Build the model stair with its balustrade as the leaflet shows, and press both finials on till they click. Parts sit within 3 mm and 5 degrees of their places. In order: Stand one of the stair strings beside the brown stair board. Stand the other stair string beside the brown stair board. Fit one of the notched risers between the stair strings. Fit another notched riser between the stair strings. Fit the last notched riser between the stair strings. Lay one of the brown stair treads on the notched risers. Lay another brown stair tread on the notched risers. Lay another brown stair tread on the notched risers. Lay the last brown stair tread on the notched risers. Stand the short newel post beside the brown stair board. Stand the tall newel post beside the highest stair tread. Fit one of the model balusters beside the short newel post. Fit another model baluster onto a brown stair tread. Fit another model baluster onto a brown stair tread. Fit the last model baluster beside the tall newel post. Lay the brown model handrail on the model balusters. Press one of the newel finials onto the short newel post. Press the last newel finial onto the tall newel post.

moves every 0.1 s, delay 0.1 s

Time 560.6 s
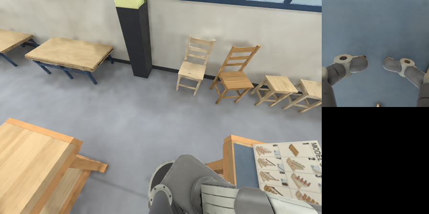C557 R698712143513599497404514523023t500476658i530624657m500523660r470625657e644593216

R518501493
R520500492
R521500492
R519500493
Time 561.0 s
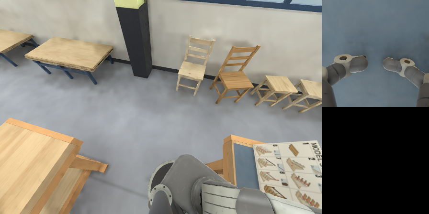C557 R706712139513599497404513523023t500476658i530624657m500523660r470625657e645600212

R515500494
R510499496
R505494498
R500490500
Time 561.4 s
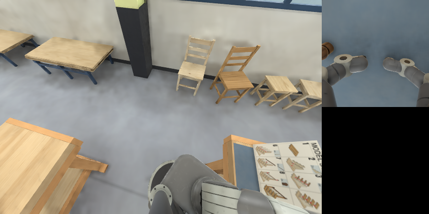C557 R712712137513599497404513523023t500476658i530624657m500523660r470625657e644604209

R497489502
R497490502
R499493501
hold
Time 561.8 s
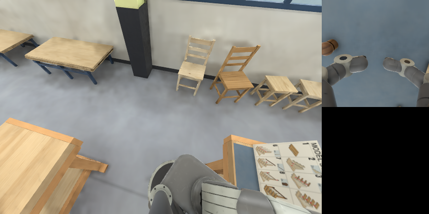C557 R711707138514599497404514523023t500476658i530624657m500523660r470625657e644600210

hold
R499500501500497500500
R498499502500493500500
R497498504500488501500
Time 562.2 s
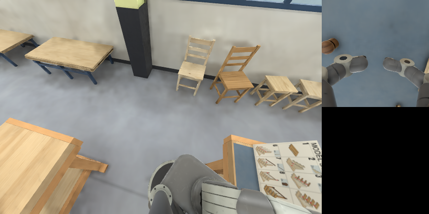C557 R711707138514599497403514520023t500476658i530624657m500523660r470625657e644600210

R496498505500482501500
R495498507500475501500
R493497508500471502500
R493497509500469502500
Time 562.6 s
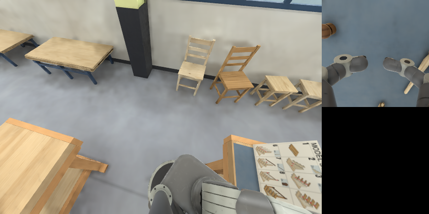C557 R709706141512599501401512488023t500476658i530624657m500523660r470625657e643596208

R493497510500468501500
R494497509500468501500
R493497509499468502500
R493497509499468502500
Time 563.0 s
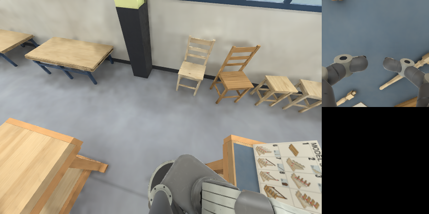C557 R706705145509599505419510443023t500476658i530624657m500523660r470625657e641591207

R494497510499468501500
R493497510499468501500
R493497510499468501500
R493497510499468501500
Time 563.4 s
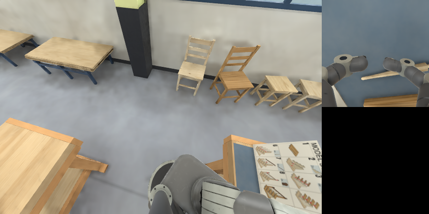C557 R703704149504600506457507410023t500476658i530624657m500523660r470625657e639586206

R493497510499468501500
R493497509499470501500
R494497508499471501500
R493498509499470501500
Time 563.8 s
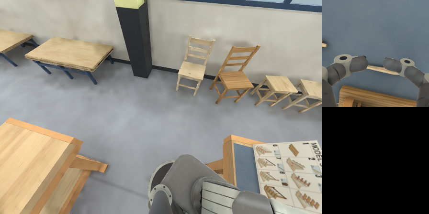C557 R700703153500600505503505400023t500476658i530624657m500523660r470625657e638581207

R493497510499469500500
R493497510499469500500
R493497510499469500500
R493497510499468499500
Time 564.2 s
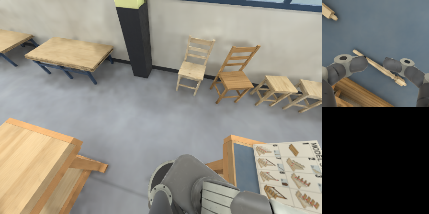C557 R697702157498600503550503413023t500476658i530624657m500523660r470625657e635576207

R493497510499468499500
R492498510499469500500
R493499510499470500500
R494501508500474499500
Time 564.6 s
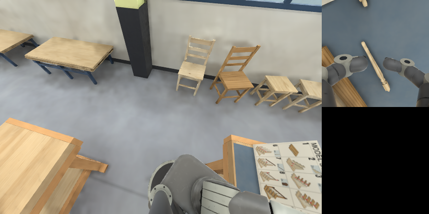C557 R694701162499600500585501447023t500476658i530624657m500523660r470625657e631569206

R495504506500479499500
R497506504500486500500
R499508503500492500500
R499507501500496500500
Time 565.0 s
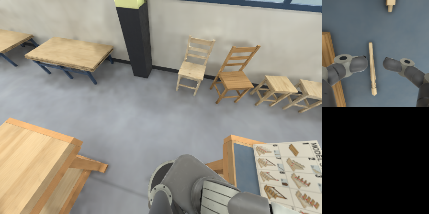C557 R692703164500600500597500474023t500476658i530624657m500523660r470625657e630568205

R499505500
hold
R500501501
hold
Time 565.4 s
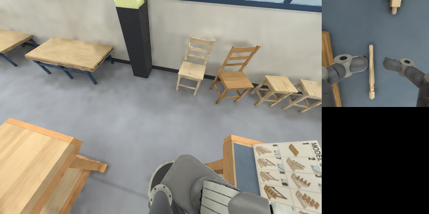C557 R692705164500600500597500476023t500476658i530624657m500523660r470625657e630569204

hold
hold
R498503499500499500500
R497506498500498500500
R496510497500497500500
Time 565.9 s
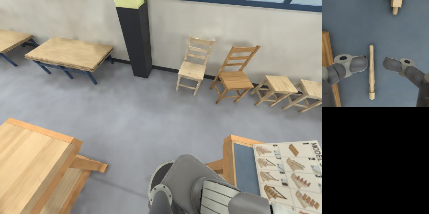C557 R691706164500600500597500477023t500476658i530624657m500523660r470625657e631570204

R496514497500497500500
R496516499500498500500
R499515499
R499513500
